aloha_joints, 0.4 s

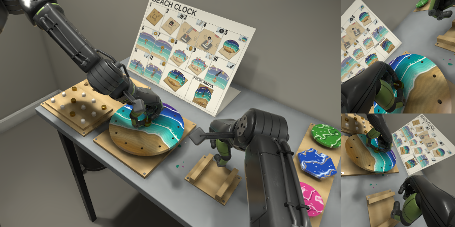R joints 98 42 -95 86 107 -55 -19, 552 -126 78, 0 0 -100, 50 86 0, 10, tips 17 29 106, 17 65 107, 6 43 74, -10 40 66, -22 39 60. L joints 120 27 -126 113 66 -59 98, 496 93 41, 0 0 -100, -100 -5 0, 11, tips 18 -27 106, 18 -63 108, 6 -44 73, -10 -40 65, -21 -39 58. Torso joints 336. Base. Camera 204 -349 571, 48 56 -68, 79 -61 6
[2.098, 0.465, -2.203, 1.980, 1.154, -1.036, 1.705, 0.12, 0.018, -0.027, 0.106, 0.018, -0.063, 0.108, 0.006, -0.044, 0.073, -0.010, -0.040, 0.065, -0.021, -0.039, 0.058, 1.712, 0.725, -1.663, 1.508, 1.870, -0.957, -0.324, 0.11, 0.017, 0.029, 0.106, 0.017, 0.065, 0.107, 0.006, 0.043, 0.074, -0.010, 0.040, 0.066, -0.022, 0.039, 0.060, 0.336, 0.000, 0.000, 0.000]

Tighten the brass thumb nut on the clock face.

[2.117, 0.602, -2.277, 1.922, 1.362, -0.585, 0.860, 0.00, 0.017, -0.035, 0.103, 0.019, -0.055, 0.105, 0.006, -0.044, 0.069, -0.010, -0.040, 0.061, -0.021, -0.040, 0.055, 1.712, 0.723, -1.663, 1.504, 1.871, -0.958, -0.326, 0.11, 0.018, 0.028, 0.106, 0.017, 0.065, 0.107, 0.006, 0.043, 0.074, -0.010, 0.040, 0.065, -0.021, 0.039, 0.060, 0.336, 0.000, 0.000, 0.000]
